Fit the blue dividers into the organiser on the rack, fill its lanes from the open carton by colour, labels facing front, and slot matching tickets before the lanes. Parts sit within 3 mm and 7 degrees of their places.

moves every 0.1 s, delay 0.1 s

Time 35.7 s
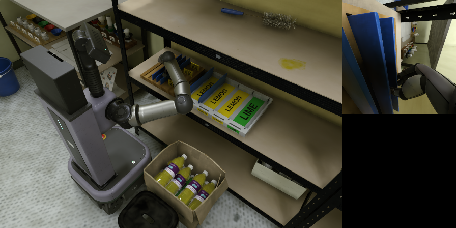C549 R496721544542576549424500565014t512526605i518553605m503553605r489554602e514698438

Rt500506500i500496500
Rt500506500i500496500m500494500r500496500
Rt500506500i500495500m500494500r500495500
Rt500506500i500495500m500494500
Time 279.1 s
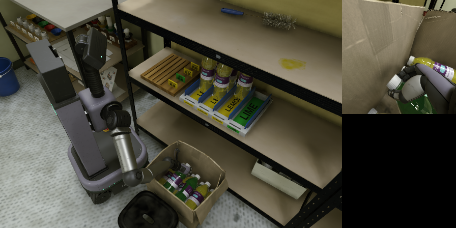C549 R527840442524575561581519445024t512520604i518558605m503555605r490562602e451765382

R502443497506507480500e457503494
R498442499503508478500i499481494r500495499e462503497
R497442503502509478500e470501498
R496448505504510478500e474505502
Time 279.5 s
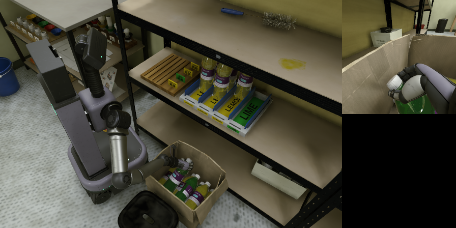C549 R527822441545564562579504439024t511520604i517558605m503555605r490563602e439765381

R494455505507510479500e475508506
R487466500510509480500e467509508
R480473495511507480500e461507509
R475478490511506482500e464498504
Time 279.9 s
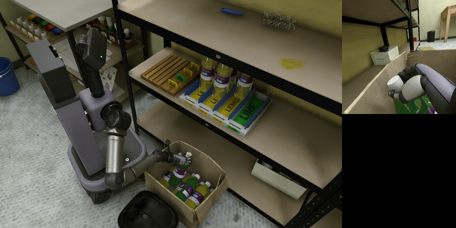C549 R525810442564546562572493431024t511520604i516558605m503556605r490563602e429768383

R475475489510504483500e475488497
R483465491507503487500e497474485
R493453493505502490500e519460475
R503443496e534450471
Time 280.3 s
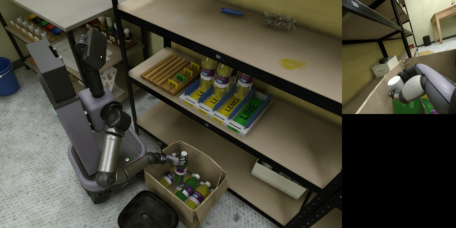C549 R519802439572530562568489427024t511520604i516558605m502556606r490562602e423765382

R508443498t506531488r499495499e534451476
R507458501e524465485
R504475502
hold
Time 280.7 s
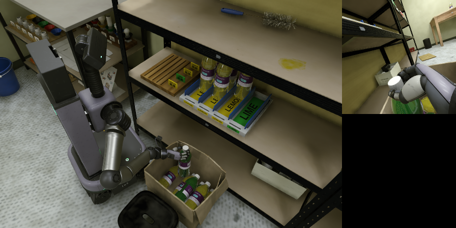C549 R521786438573526563567488427025t511520604i516558605m502556606r489562602e433749373

hold
hold
Rt506531488m502490495
R501496499
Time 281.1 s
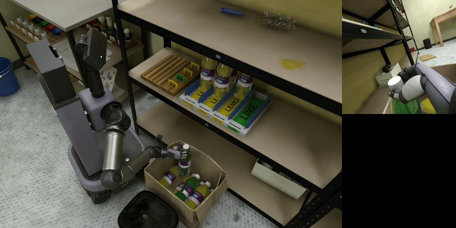C549 R521785438574526562567488427025t511520604i516558605m503556606r489562602e434749373

R503492496500502499500
R508483491501505497500
R513473485502510495500
R520462480502514493500
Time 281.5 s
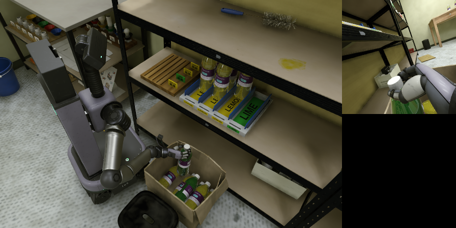C549 R523782436576525560564487425025t512519604i516557605m503556605r489561602e433749373

R525454475503518492500
R529448471503519491500
R530444470503520490500e513511504
R529442471503520490500
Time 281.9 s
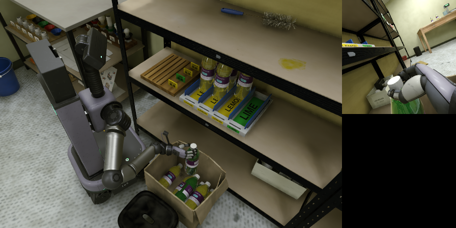C549 R532768428587516546548485414025t512519604i516557605m504556605r489561602e435750374

R528440472504518490500
R527438475504516491500
R525435477503512492500r500498500
R523433480503509493500
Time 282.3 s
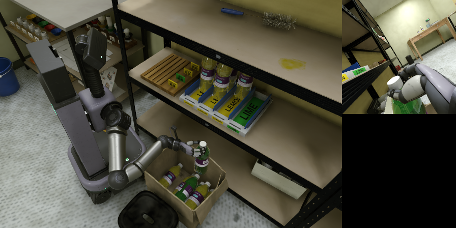C549 R542747417596504527527484405025t512519604i516558605m504556605r489561602e443752375

R520431483502506493500
R517429487502502494500
R515427489502499495500
R512426492501496496500
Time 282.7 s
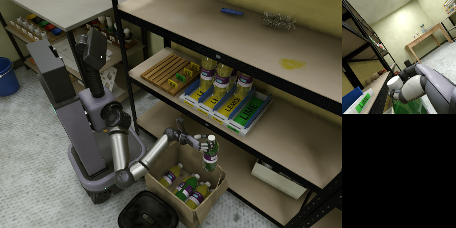C549 R549725412597498523522485404025t512519604i516558605m504556605r489562602e450750375

R510425495501494497500
R508424497501492497500
R507424499501490497500
R506424499500488498500
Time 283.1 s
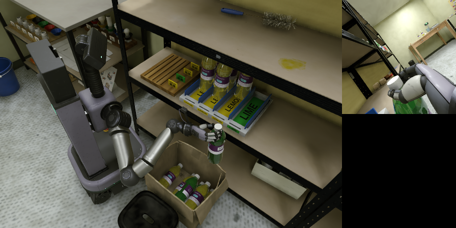C549 R552705410596496529528486405025t512519604i516558605m504556605r489562602e455747376

R506424500500488498500
R507424501500487498500
R510424504501486497500
R519432509502484496500
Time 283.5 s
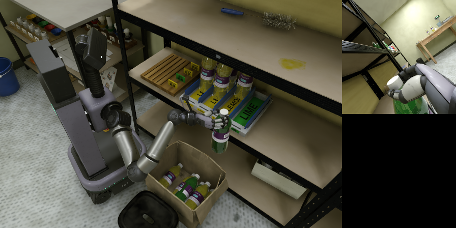C549 R555679411590495543542486411025t512519604i516558605m504556605r489562602e466739378

R531445518503483494500
R539463526504484494500
R542479532503488494500
R539489535503492496500
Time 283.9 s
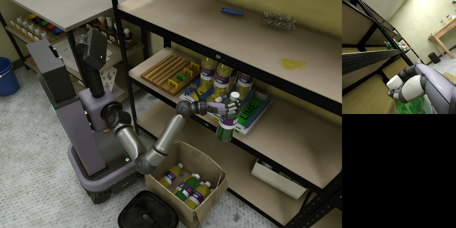C549 R566665418580488558557486419024t512519604i516558605m504555604r489562602e475729382

R535495537502496497500
R531497537
R529498537501500498500
R527498535501500498500
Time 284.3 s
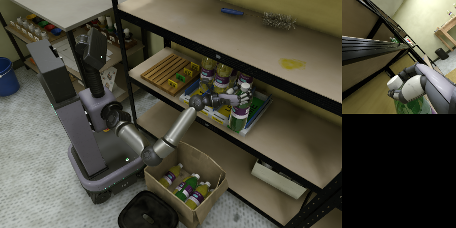C549 R576665428578485561559486421024t512519604i516557605m504555604r489562602e480724386

R525497532501500498500
R520497527
R515497520
R509497513
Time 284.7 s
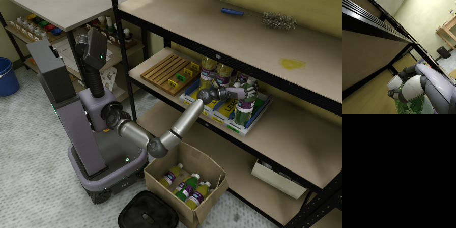C549 R585665439578484561559486421024t512519604i516557605m504555604r489562602e487717394

hold
hold
hold
hold
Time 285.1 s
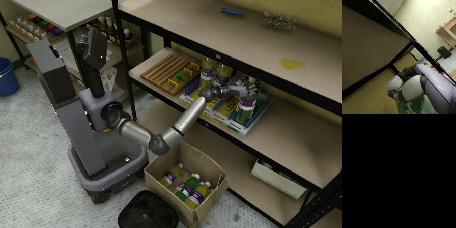C549 R587665440578483561559486421024t512519604i516557605m504555604r489562602e488716395

hold
hold
R497495501
R496495501
